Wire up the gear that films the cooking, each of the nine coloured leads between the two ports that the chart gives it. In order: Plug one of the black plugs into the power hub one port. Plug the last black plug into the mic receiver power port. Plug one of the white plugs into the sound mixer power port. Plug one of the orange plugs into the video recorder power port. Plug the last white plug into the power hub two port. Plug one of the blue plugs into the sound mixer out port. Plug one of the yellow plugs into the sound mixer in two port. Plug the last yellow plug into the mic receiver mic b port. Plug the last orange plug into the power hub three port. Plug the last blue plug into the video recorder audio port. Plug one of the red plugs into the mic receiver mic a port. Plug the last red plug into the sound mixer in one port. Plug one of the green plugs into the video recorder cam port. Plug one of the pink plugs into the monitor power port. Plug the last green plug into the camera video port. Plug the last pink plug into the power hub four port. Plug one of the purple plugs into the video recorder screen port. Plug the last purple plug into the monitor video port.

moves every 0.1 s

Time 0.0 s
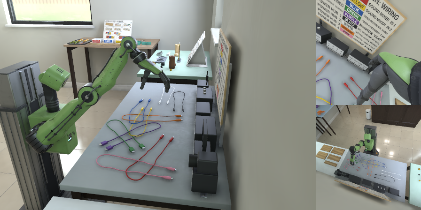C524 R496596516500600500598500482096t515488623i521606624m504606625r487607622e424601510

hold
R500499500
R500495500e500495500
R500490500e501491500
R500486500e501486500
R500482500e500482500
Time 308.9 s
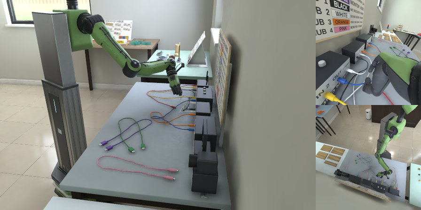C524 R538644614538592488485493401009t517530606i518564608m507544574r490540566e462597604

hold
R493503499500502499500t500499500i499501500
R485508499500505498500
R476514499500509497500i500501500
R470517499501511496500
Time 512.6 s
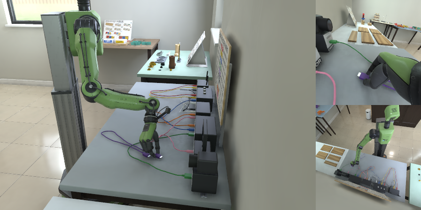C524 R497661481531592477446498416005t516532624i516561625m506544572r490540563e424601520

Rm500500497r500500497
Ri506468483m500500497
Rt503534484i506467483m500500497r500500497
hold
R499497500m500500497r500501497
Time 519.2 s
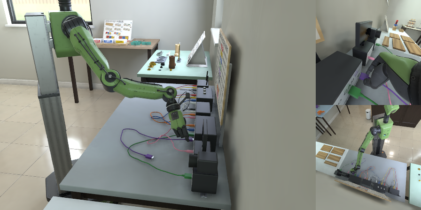C524 R534652500540592496490501401005t515533624i517561625m506545563r490543556e445593534

hold
R504499501500498500500t506533484
R505499501500498500500
hold
R504500501500499499500
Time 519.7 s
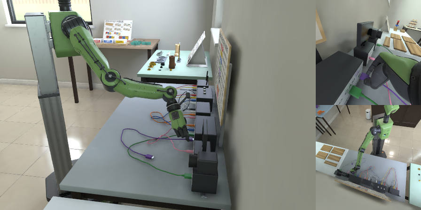C524 R535652500540592497492500400005t514534624i516562625m506545563r490543556e445593534

hold
hold
R504499503
hold
R505500504501499500500t508533485i507467483
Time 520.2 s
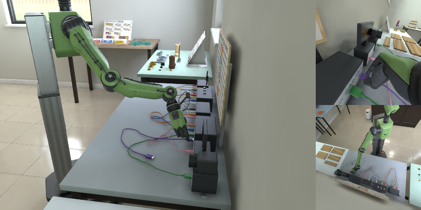C524 R535652500540592497492500400005t514534624i516562625m506545563r490543556e445593534

R507500504
R508500504
R509500504501499499500
hold
hold
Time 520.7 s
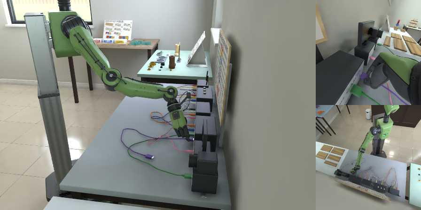C524 R535652500539592498492502400005t515534624i515562625m506545563r490543556e447593535

hold
R509500502
R511500502501498498500
R512500502
R511500502501498499500t504533484i507466483
R509500503
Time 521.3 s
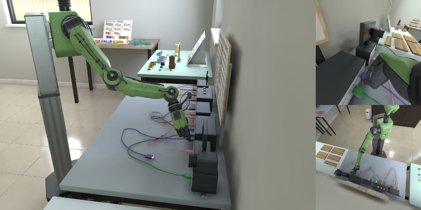C524 R537652500539592499493502400005t515534624i515562625m506545563r490543556e448592536

R509500503
hold
hold
R504500502500499499500t504526489i505473488
R500500501499500500500t502509497i502490497
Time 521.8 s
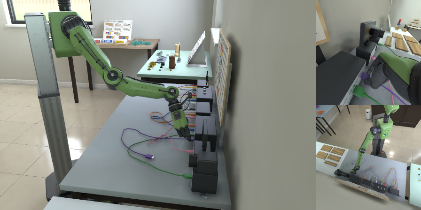C524 R537652500539592499493502400005t513534624i515563625m506545563r490543556e448592536

Rt500499500i500501500
R501500501t500498500i500502500
R500496501499500500500t500496500i500502500
R497491501498501500500t500495500i500502500
R492484501496502500500t501492500i500504499m500498504r500498504
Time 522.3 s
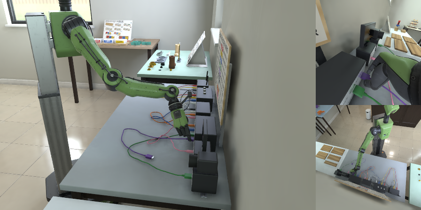C524 R537650501539592497492501400011t513530624i515567626m506545563r490543556e447593535

R486479502495502500500m500499504r500499505
R473474500491503500500t501496501i500501500m500499508r500499505
R462471498489504500500m500499507r500499506
R463476500490503499500m500500503
R473484501493502499500m500500502r500499504
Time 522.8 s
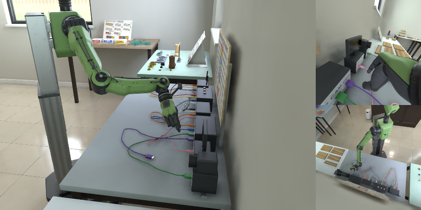C524 R523637500539590481487486402017t514524625i515570625m506543571r490541564e434591522

R486493501496501500500m500500502
Rm500500502
Rm500500502
hold
hold
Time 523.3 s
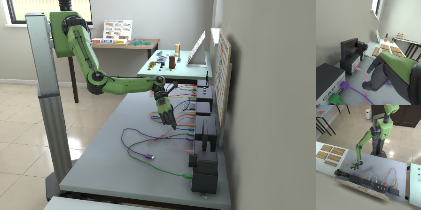C524 R519636500539589478486482403017t514524625i515569625m506543573r490540566e431590519

hold
hold
R500500500
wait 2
R495503503501501498500t501501500i500499500
R489508506502503497500
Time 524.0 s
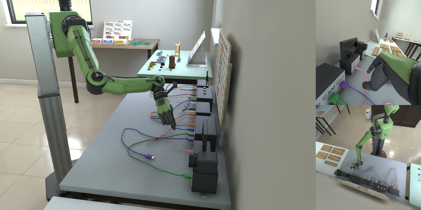C524 R518636501541589478484483403017t515524625i515569625m506543574r490540566e431590519

R482514510503505495500
R480517512504506493500
R482516511504506494500
R487511508503504496500
R493506505502502498500
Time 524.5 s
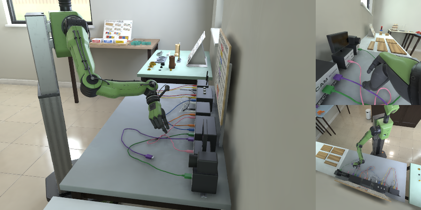C524 R510643505547586479475491404016t515525625i515569626m506543574r490540566e424593518

R498503502501501499500
R500501501
hold
hold
hold
B502500495
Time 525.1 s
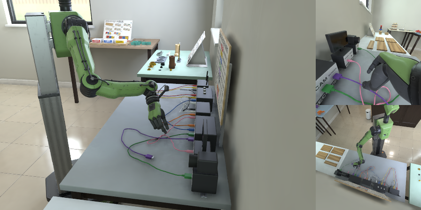C524 R509644506547586480474491404016t515525625i515569626m506543574r490540566e424593518

B509500482
R500500500 B519499464
R501501499 B528499448
R501501499 B532498439
B533498437
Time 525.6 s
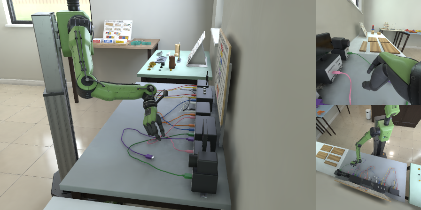C524 R502644487543586472459491409016t515525625i515569626m506543574r490540566e420593514

B530498442
B524499455
B515500472
R500499501
hold
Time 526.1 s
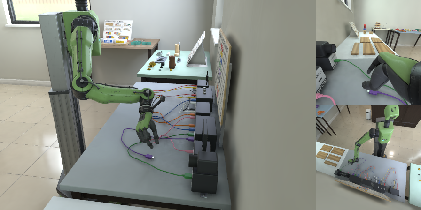C524 R496644475540586468449491414016t515525625i515569626m506543574r490540566e417593511

hold
hold
hold
R495507502500499500500
R489514505501497500500
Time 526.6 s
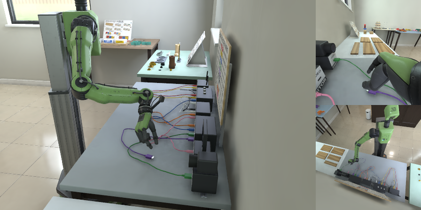C524 R494646476540586468450491414016t515525625i515569626m506543574r490540566e416593511

R482522508502495500500
R479526509503495500500
R481524508503495500500
R487518506502496500500
R493509504
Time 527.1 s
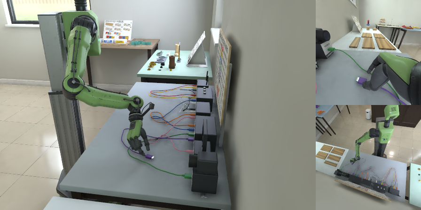C524 R486656480542587475457495410016t515525625i515569626m506543574r490540566e407593511

R498504502501500500500
hold
hold
hold
hold
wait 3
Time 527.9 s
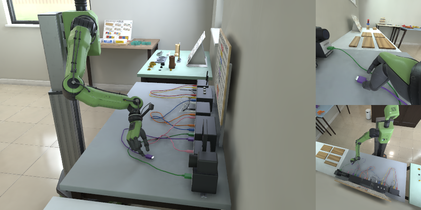C524 R485657480542587475457495410016t515525625i515569626m506543574r490540566e406594511

R503502499501500501500
R506505499501500502500
R506508499502500503500
R504510499502500503500
R502508499
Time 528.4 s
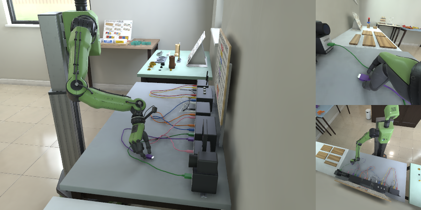C524 R488660480539589478457496410016t515525625i515569626m506543574r490540566e409597513

R501505500501499501500
hold
R499502499500500501500t499499500
hold
Rt499504500i500495500
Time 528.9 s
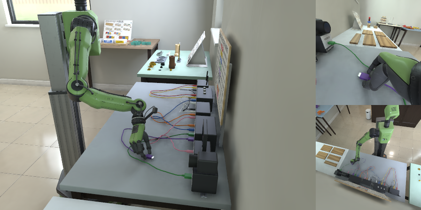C524 R488661480538590478457496410014t517527624i515569626m506543574r490540566e410597514

hold
Ri500495500
Rt498504500i500494500
R499502497t498504500i500494500
Rt498505500i500494500
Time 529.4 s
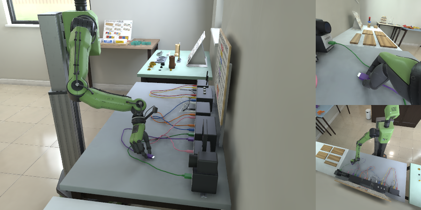C524 R488661481539590478458497410008t516529625i515562626m506543574r490540566e410598514

Rt499506498i501492497
Rt501520493i504480491m500500498r500500498
Rt502532486i506469484m500500497r500500497
Rt503536483i506468483
Rm500500497r500500497
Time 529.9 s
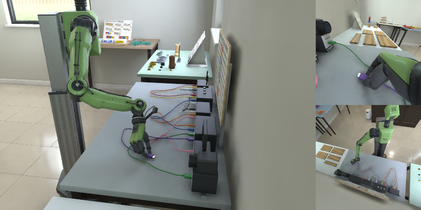C524 R488661481539590479458497410005t517531624i517559625m506543571r490540563e410598514

Rt503535484m500500497r500500497
Ri506468483m500500497
Rm500500497r500500497
hold
R498498497m500500497r500501497
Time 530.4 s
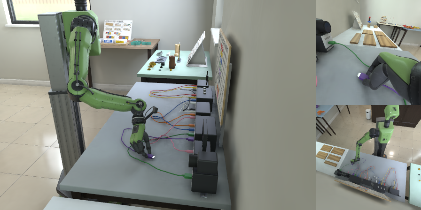C524 R488661480538590478457497410005t517531624i516559625m507543567r490540559e410598514

R498492497498500501500
R500484498497499501500t503532486i506471485m500500497r500501498
R502477499496499501500t502524491i504478490m500500497r500501498
R508473497495498501500t501516495i503485495
R517471493495496502500m500501499r500501499
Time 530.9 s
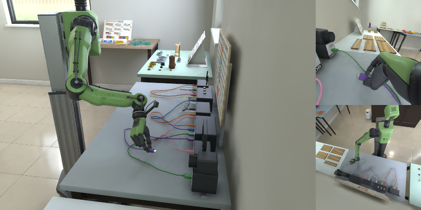C524 R490651479537589473460490409006t515531624i519560626m507543563r490542556e410594511

R528475487496493504500m500502499r500501499
R538482481498489504500t503516495r500501500
R544491478500487504500
R547499476502486502500t504519493i502480492
R545507478503487500500t504523492i503477490m500500501
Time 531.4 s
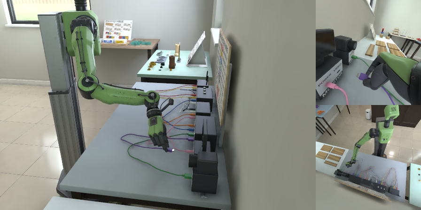C524 R511646468537591480480487403007t517531624i516560625m507545562r490543556e424593513

R538512483504490498500t504526490i504474488
R528514489504493496500t503529488i506471486
R518513494503496495500t503533486i507468484
R509509497502498496500t503534484i507467482
R503504499
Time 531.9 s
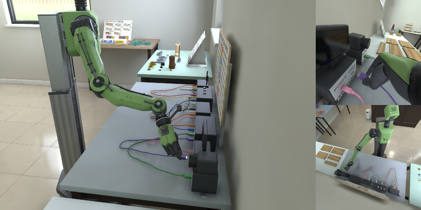C524 R523652464543590489488494401006t518532624i516560625m507545563r490543556e436594518

Rt502527489i505473487
Rt501518493i504480492m500500499r500501499
Rt500514495i503484494
hold
Rr500499500
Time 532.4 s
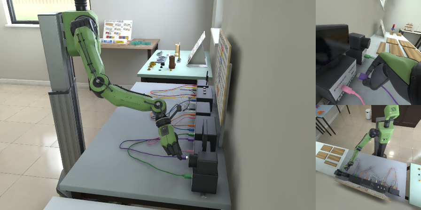C524 R523652464543590489488494401007t517531624i517560625m507545562r490544555e436594518

R504500499500500500500
R509500498501500499500
R511501498502500499500
R509501499
R506500499501500499500
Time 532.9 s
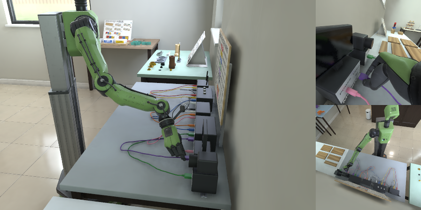C524 R527652463544589491488496401007t517531624i517560625m507545562r490543555e441594520

R505499499
R504499499
R504499500501500500500
R504500500t503518495i502482494m500500501r500500501
Rt504521493i503479491
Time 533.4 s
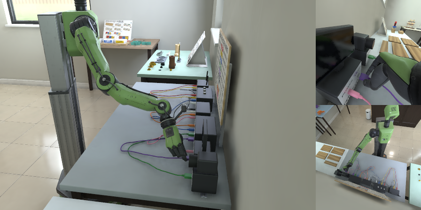C524 R528652463544589492488497401007t515531624i516561626m507545562r490543555e444593521

Rt505524491i504475489
Rt506527489i505472487
Rt506532486i506468484
R502500502500499500500t507534485i507467482
hold
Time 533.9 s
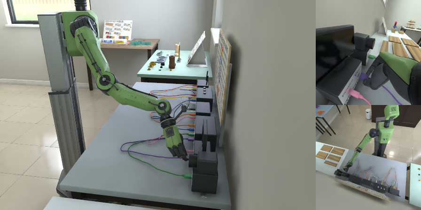C524 R528652463544589492489497401006t516532624i516560625m507545563r490543556e444593521

R503500502500499499500
R504500502500498499500
R505500502
R506500502
R506499502500499499500
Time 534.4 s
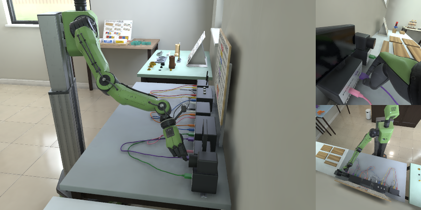C524 R528652463544589493490497401006t518532624i516560625m507545563r490543556e444593521

hold
hold
hold
R506499501
R508499501500498499500
R509499501
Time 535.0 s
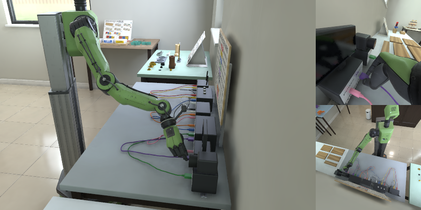C524 R529652463545589493491497400006t518532624i516560625m507545563r490543556e444593522

R509499501500498499500
R510500501500498499500
R511500501500498499500
Rt503533484
hold
